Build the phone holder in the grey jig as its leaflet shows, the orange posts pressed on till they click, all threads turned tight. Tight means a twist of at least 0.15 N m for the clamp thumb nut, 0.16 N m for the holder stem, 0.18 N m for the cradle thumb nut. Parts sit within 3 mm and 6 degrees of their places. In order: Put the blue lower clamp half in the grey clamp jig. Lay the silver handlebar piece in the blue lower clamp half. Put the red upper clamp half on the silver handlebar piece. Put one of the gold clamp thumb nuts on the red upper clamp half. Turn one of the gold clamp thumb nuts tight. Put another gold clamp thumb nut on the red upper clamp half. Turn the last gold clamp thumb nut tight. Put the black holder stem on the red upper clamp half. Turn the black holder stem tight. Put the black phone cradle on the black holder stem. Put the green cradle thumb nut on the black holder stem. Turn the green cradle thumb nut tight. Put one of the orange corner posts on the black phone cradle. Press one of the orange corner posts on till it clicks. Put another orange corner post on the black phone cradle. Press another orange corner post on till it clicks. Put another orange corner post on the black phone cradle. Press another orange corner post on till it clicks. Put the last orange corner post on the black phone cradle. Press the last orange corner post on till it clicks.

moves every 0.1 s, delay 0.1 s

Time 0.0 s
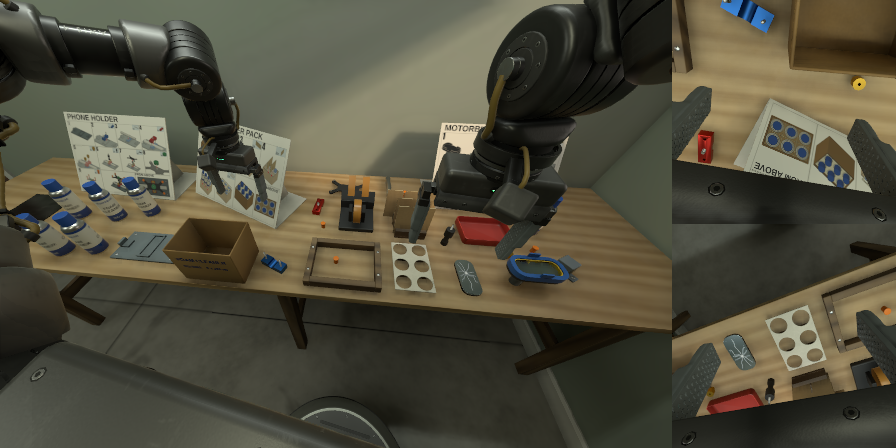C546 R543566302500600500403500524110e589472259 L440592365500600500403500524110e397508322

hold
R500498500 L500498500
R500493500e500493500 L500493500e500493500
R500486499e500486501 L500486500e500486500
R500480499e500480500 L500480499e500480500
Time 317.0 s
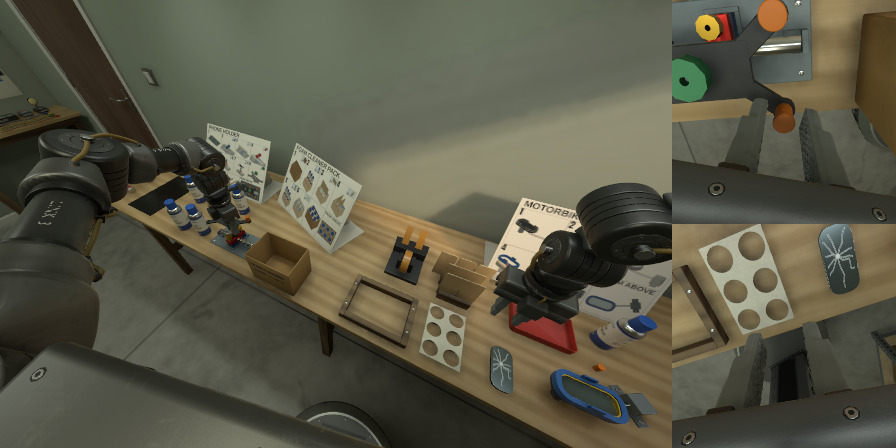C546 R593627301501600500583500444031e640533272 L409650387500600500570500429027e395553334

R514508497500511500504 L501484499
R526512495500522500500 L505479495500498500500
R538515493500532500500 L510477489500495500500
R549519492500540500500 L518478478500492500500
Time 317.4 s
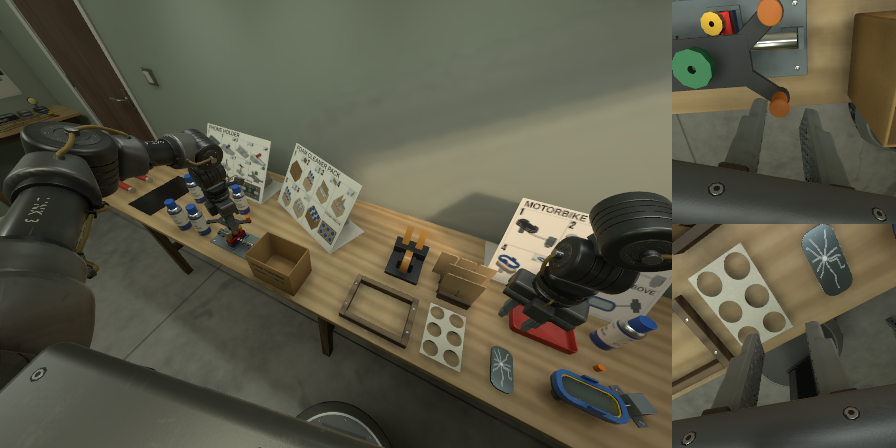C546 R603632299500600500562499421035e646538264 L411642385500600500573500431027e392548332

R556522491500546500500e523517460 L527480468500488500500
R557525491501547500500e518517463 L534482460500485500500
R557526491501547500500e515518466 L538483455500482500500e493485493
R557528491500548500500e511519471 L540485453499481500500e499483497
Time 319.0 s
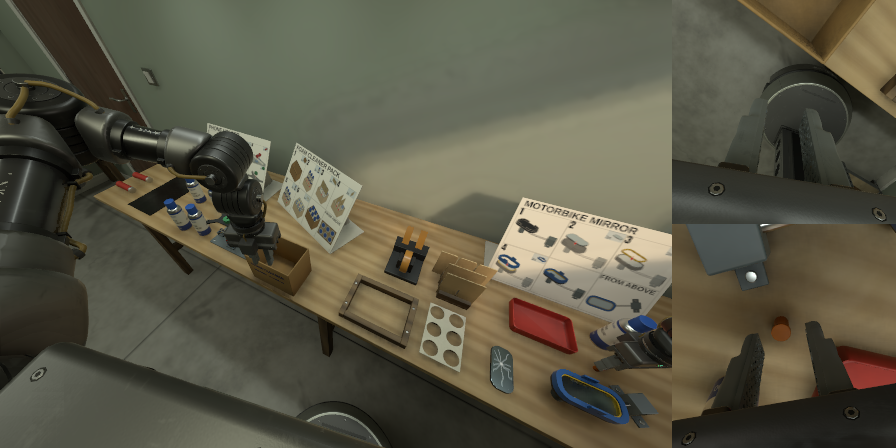C546 R680675287500600500400500499035e654567246 L452626337500600500600500491027e396534333

hold
hold
hold
R499500501
R499500501
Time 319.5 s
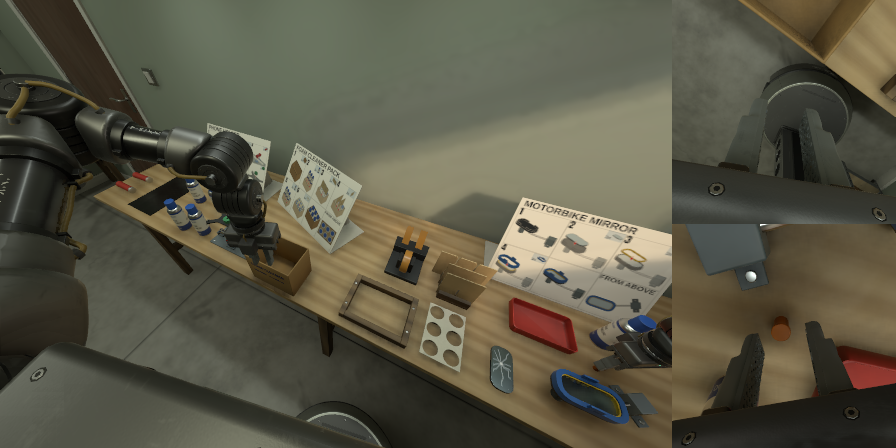C546 R680675288500600500400500499035e654567246 L452626337500600499600500491027e396534333

hold
hold
R501505500
R503510499
R503514500
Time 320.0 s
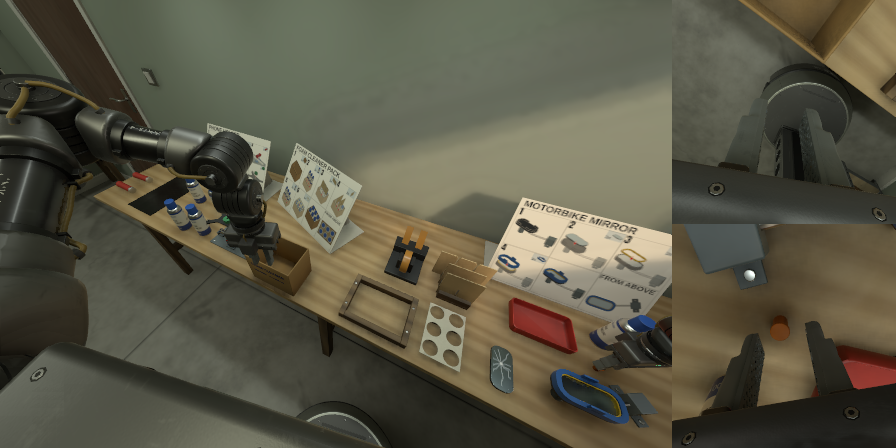C546 R680677288500600500400500499035e654569247 L452626337500600499600500491027e397534333

R501516500
R499511500
hold
hold
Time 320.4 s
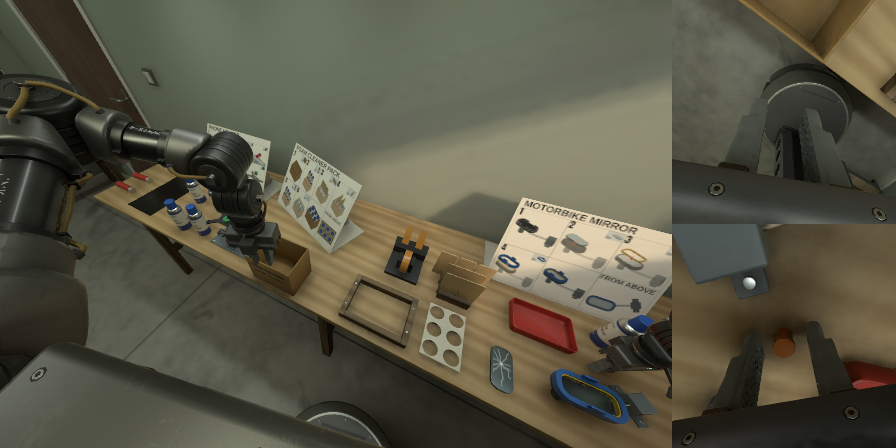C546 R680682288500600500400500499035e652572248 L452626337500600499600500491027e396534333

R500499500
R500499500500500499465
R500500500
hold
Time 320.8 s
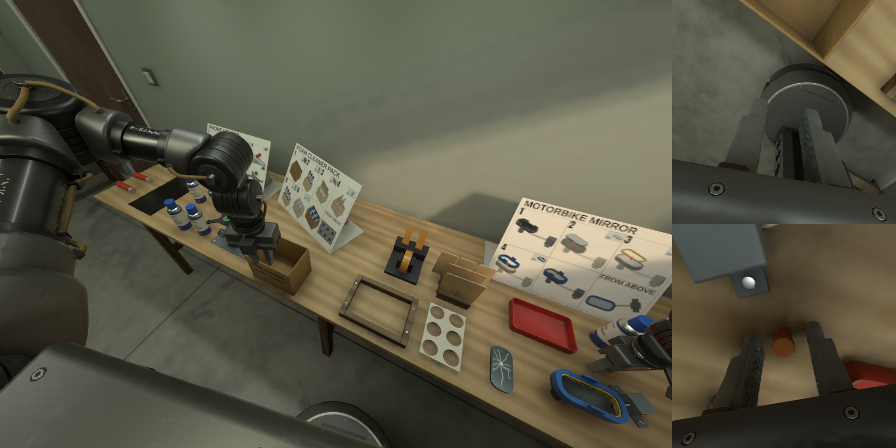C546 R680682288501600500400501499033e652572248 L452626337500600499600500491027e396534333

hold
hold
hold
R499497501
R494484503
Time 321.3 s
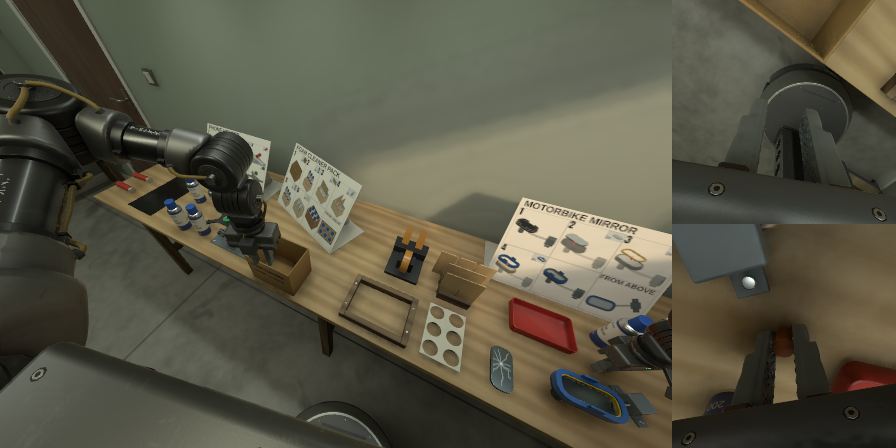C546 R680682288501600500400501499015e652572248 L452626337500600499600500491027e396534333

R488469507500498500500
R477461514500496501500
R465461521500494501500
R456464527499493500500
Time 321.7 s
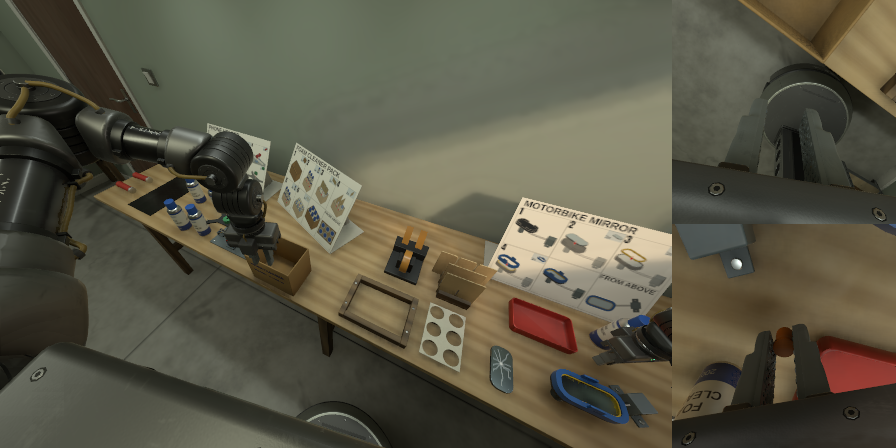C546 R673669293500600501400500495015e655563245 L452626337500600499600500491027e396534333

R451467530499492500500e496481515
R449471532500491501500e494483522
R448474532499491501500
R448478531499491500500
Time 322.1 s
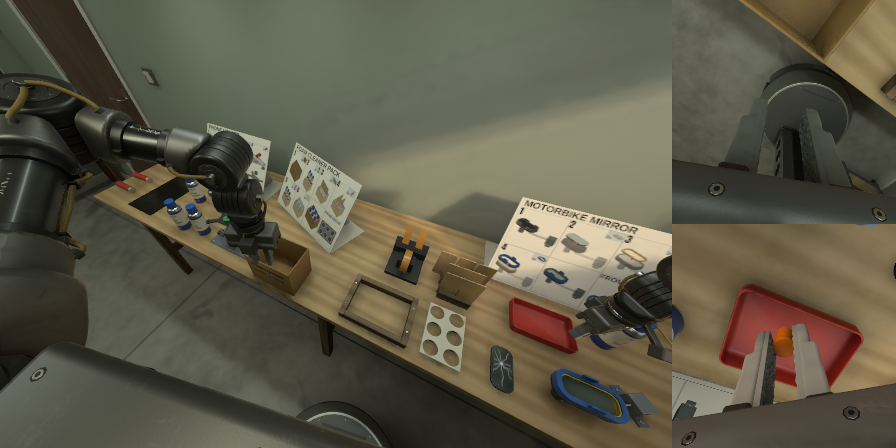C546 R652655305500600500402500482015e652555253 L452626337500600499600500491027e397534333

R448481532500491500500
R447484532500492501500
R448486532500492501500e478490538
R448488532500491500500
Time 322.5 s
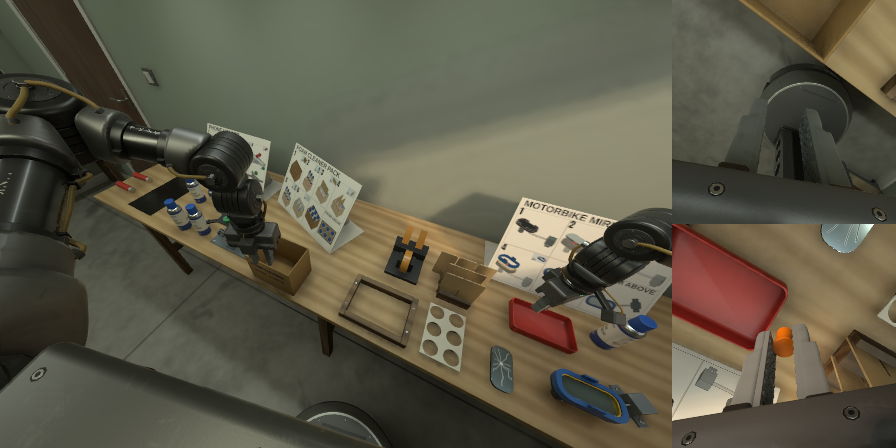C546 R629647319500600500405500470015e645552268 L452626337500600499600500491027e396534333

R449490532500491500500
R449493531500491500500
R450494531500492500500e465497538
R454496528500492501500e465490534
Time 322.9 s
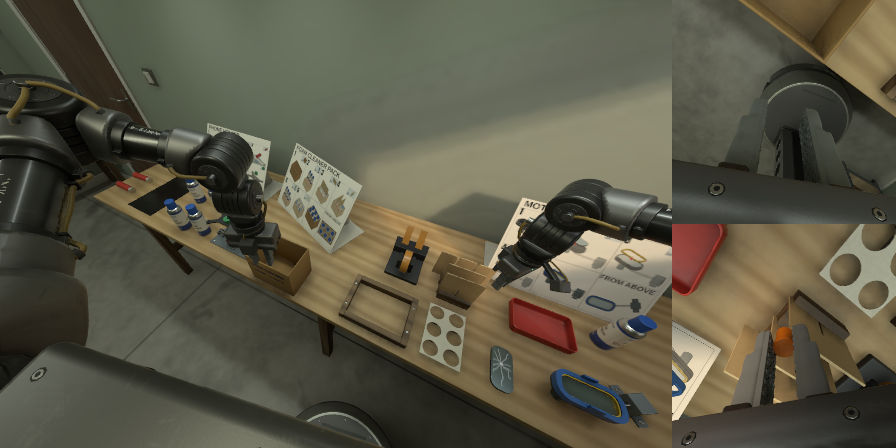C546 R607643333501600500410500457015e631551285 L452626337500600499600500491027e397534333

R460496524500493501500e468490528
R472497517501495500500e478495518
R484499510
R494500504500499500500
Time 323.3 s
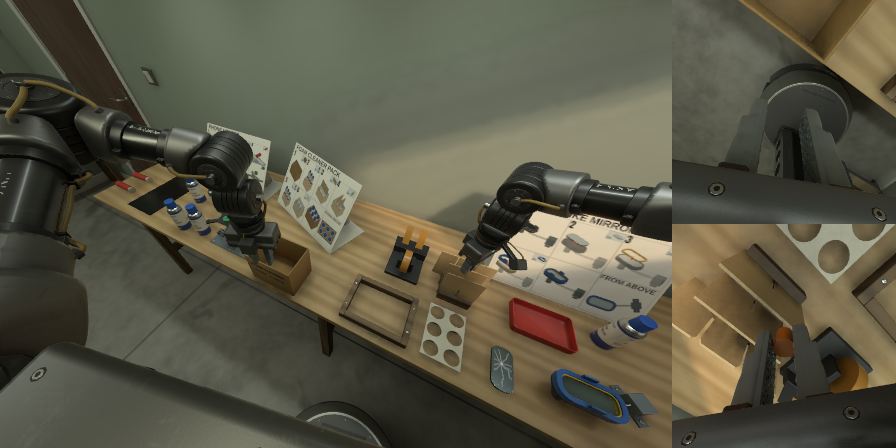C546 R593642342500600500414500449015e621548294 L453626337500600499600500491027e397534333

hold
hold
hold
hold
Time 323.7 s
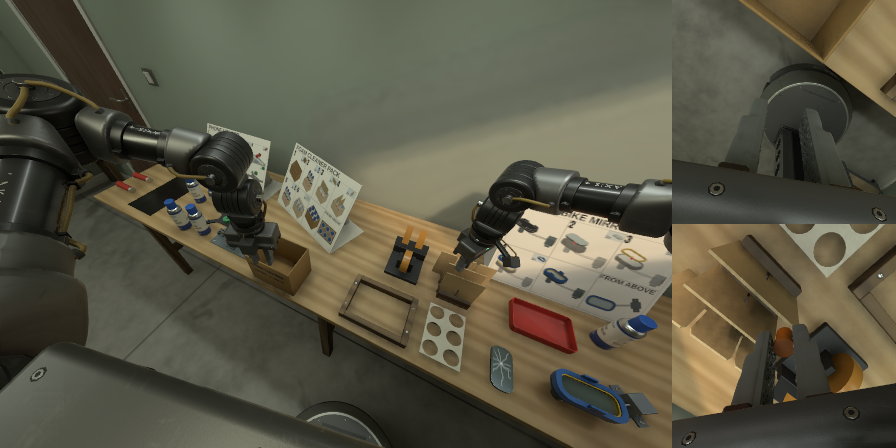C546 R591642343500600500414500449015e620548295 L452626337500600499600500491027e396534333

hold
hold
R501500499
hold
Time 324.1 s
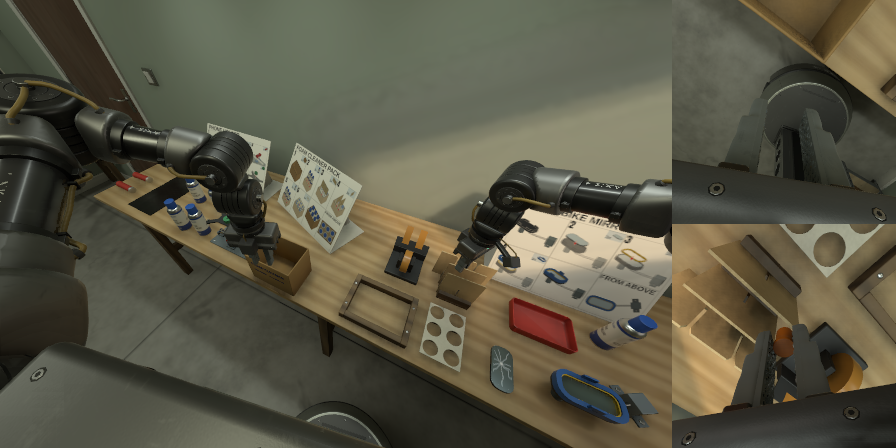C546 R592642342500600500414500449015e620548295 L452626337500600499600500491027e396534333

hold
hold
B500500502
B500500506
B500500513
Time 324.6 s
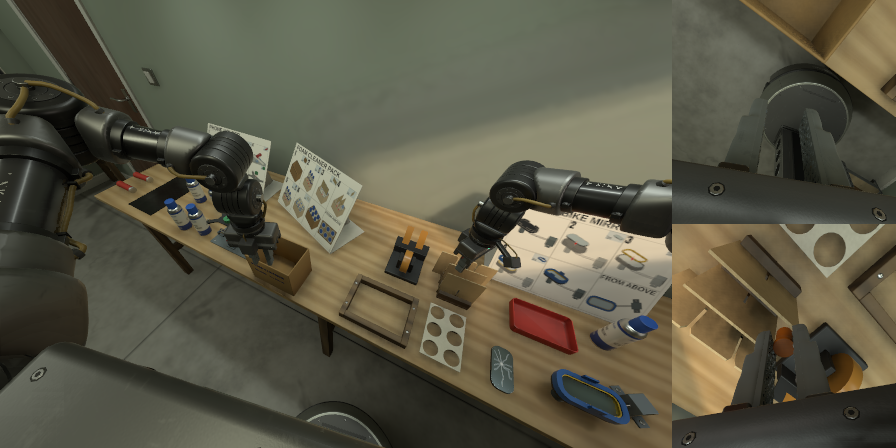C546 R591642342500600500414500449015e620548295 L452626337500600499600500491027e396534333

B500500521
R498499500 B500500528
L498500500 B500500534
B500500540
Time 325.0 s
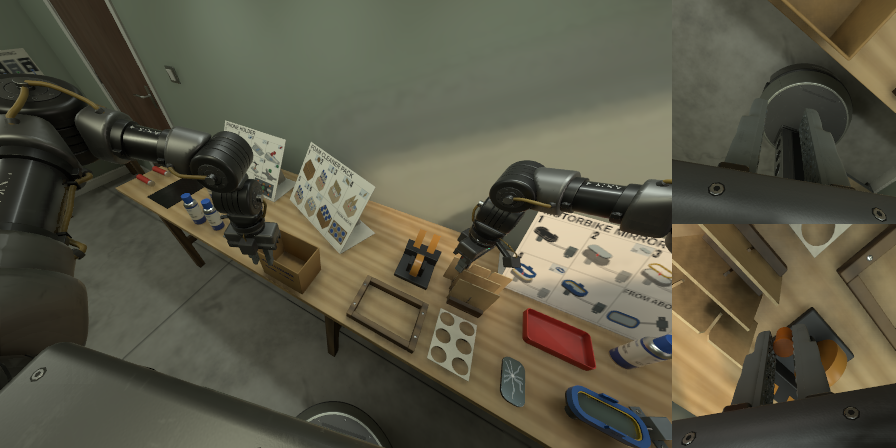C546 R591642342500600500414500449015e620548295 L452626337500600499600500491027e396534333

L499500499 B500500547
B500500552
R499500500 B500500557
B500500562
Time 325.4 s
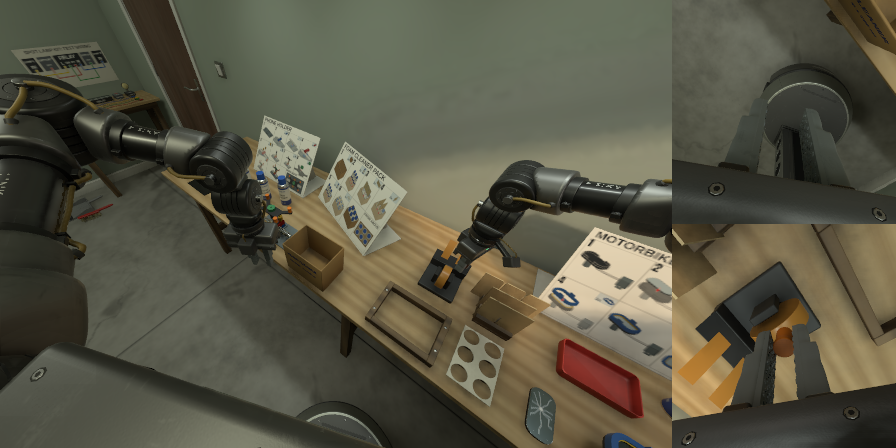C546 R591642342500600500414500449015e620548295 L452626337500600499600500491027e396534333

L499500500 B500500567
B500500571
B500500575
B500500578
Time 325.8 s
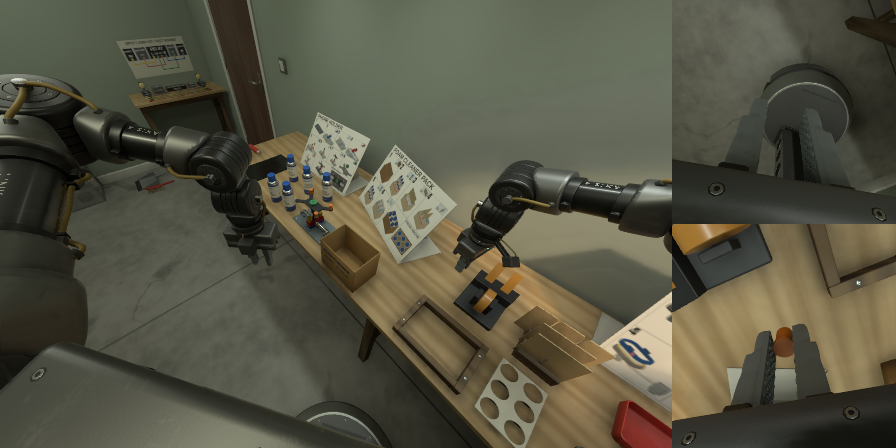C546 R591642342500600500414500449015e620548295 L452626337500600499600500491027e396534333

R499499500 B500500580
B500500582
B500500584
L499500499 B500500584
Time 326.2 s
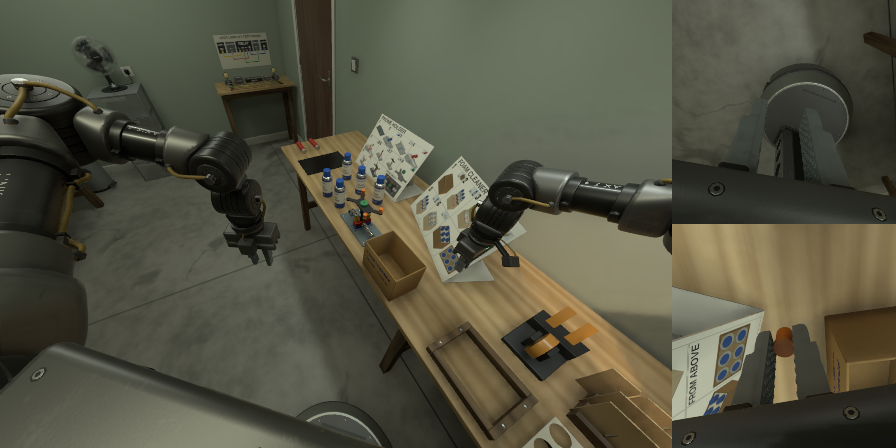C546 R591642343500600500414500449015e620548295 L452626337500600499600500491027e396534333

B500500584
B500500584
B500500583
B500500581
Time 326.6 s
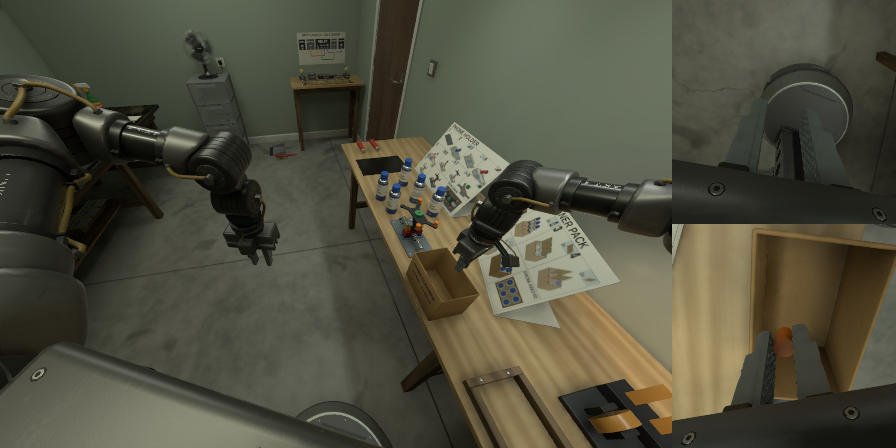C546 R591642343500600500414500449015e620548295 L452626337500600499600500491027e396534332

B500500579
B500500578
B500500574
B500500570
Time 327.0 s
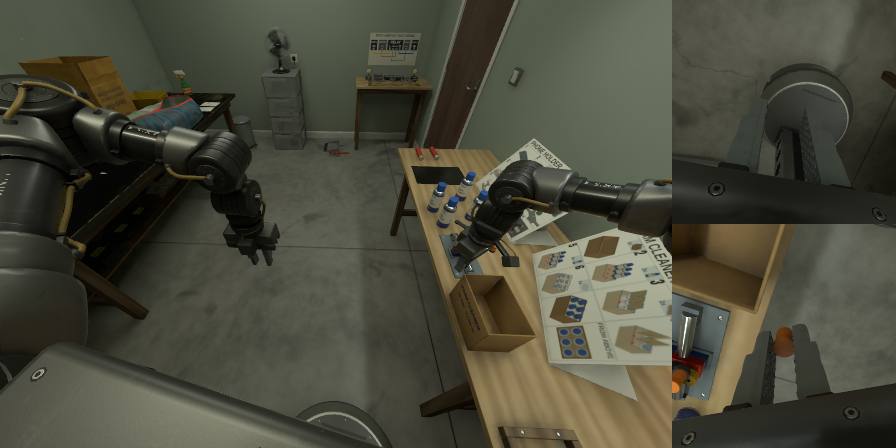C546 R591642343500600500414500449015e620548295 L452626337500600499600500491027e396534332

B500500565
R501500499 B500500560
L501499500 B500500555
B500500550
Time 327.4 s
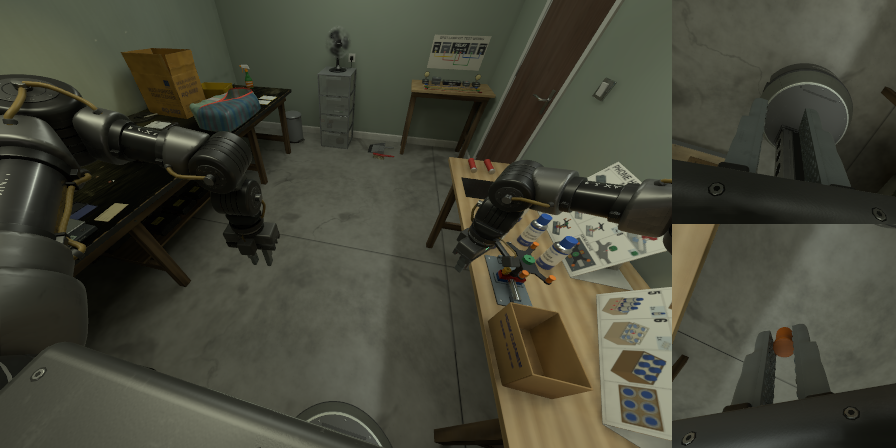C546 R591642343500600500414500449015e620548295 L452626337500600499600500491027e396534333

B500500544
L501500500 B500500537
R501500499 B500500531
B500500523
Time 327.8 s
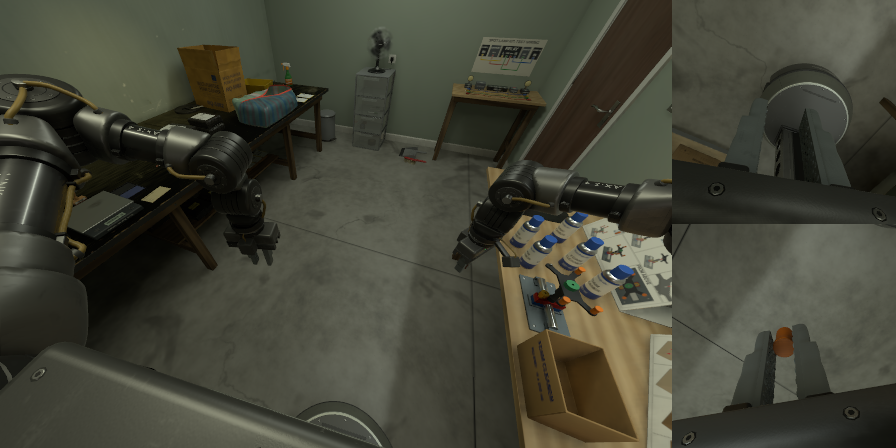C546 R591642342500600500414500449015e620548295 L452626337500600499600500491027e397534333

B500500517
R502500499 L502500500 B500500510
B501500502
B506500492
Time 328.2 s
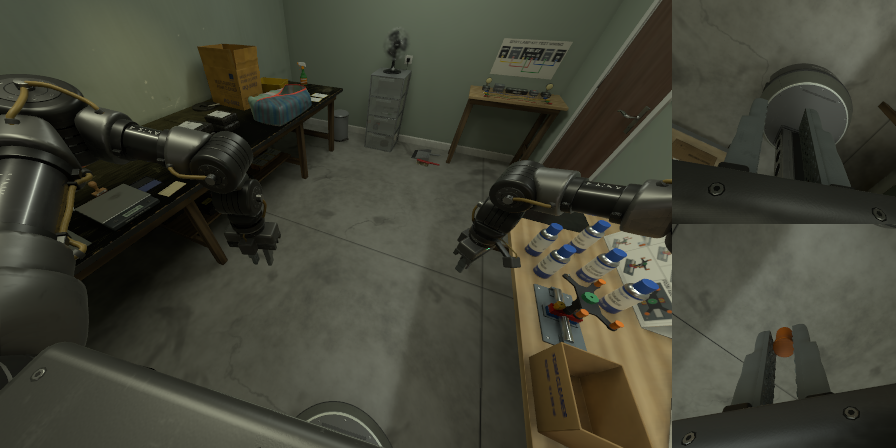C546 R592642342500600500414500449015e621548295 L453626337500600500600500491027e397534333

B515500479
B525500465
R503503503 L503501503 B534499453
B542498443
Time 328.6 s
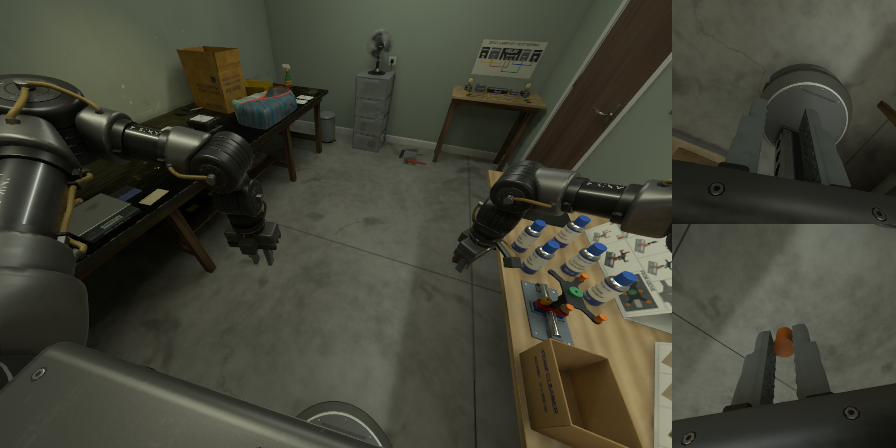C545 R592641343501600500414501449015e621548295 L453626337500600500600500491027e397534334

R503502501 L503500502 B549497435
B552497431
B556496426
R501500499 B557496425
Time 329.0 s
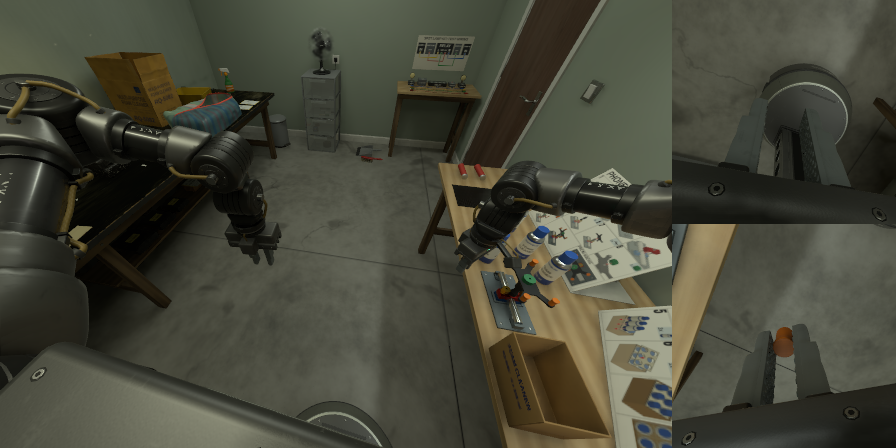C546 R592642342500600500414500449015e621548294 L453626337500600499600500491027e397534333

B557496425
B555496428
B551497432
B546497440
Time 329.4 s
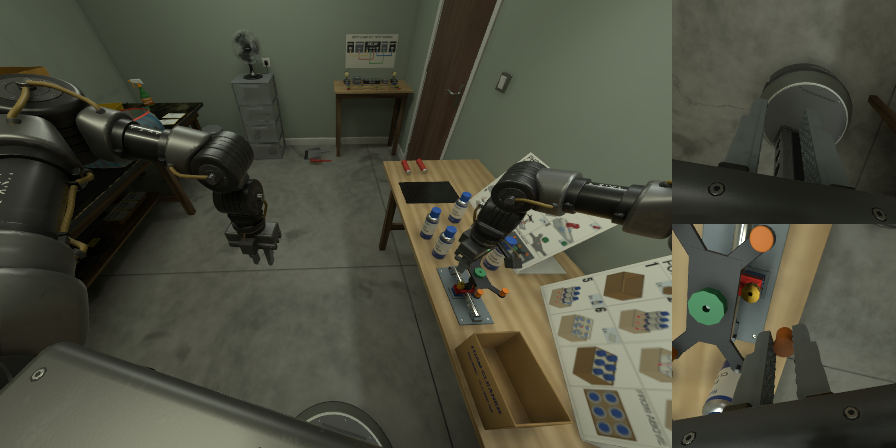C546 R592642342500600500414500449015e620548293 L453626337500600499600500491027e397534332

B539498448
R499498498 B531499460
R498498499 B522499472
B512499483
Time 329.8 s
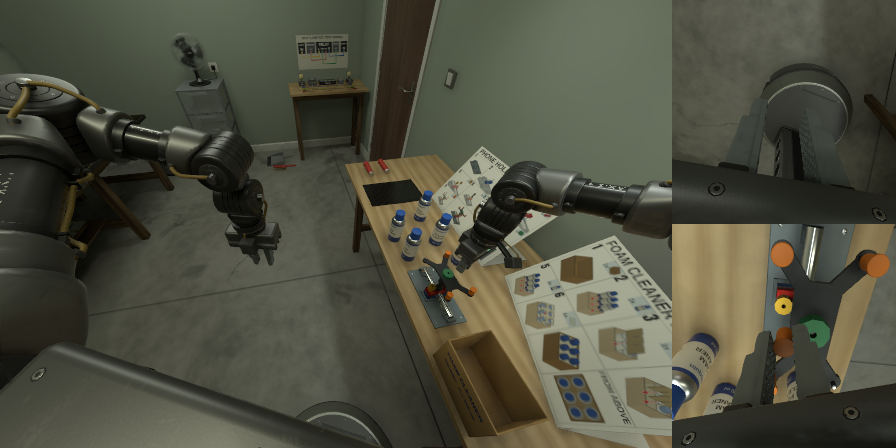C546 R592642342500600500414500449015e620548293 L452626337500600499600500491027e396534332

R497498498 L497499497
hold
hold
hold
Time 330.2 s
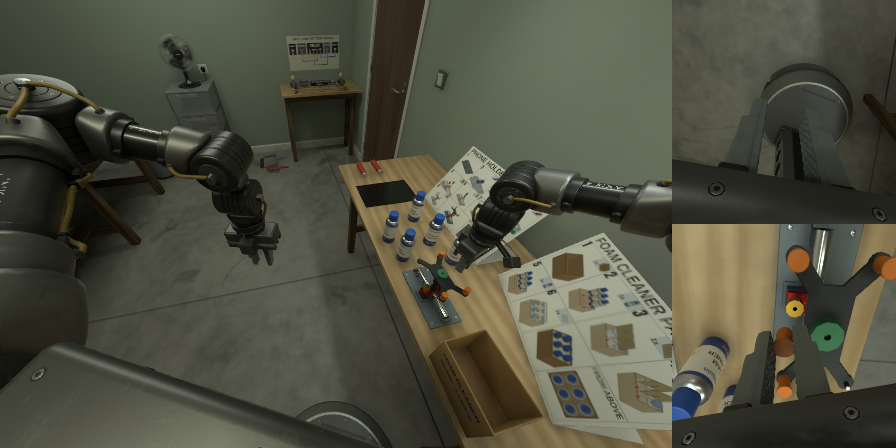C545 R592641342500600500414500449015e621548295 L453626337500600500600500491027e397534334

hold
R496501505500496500500
R487499508500491500500
R475498515500484500500
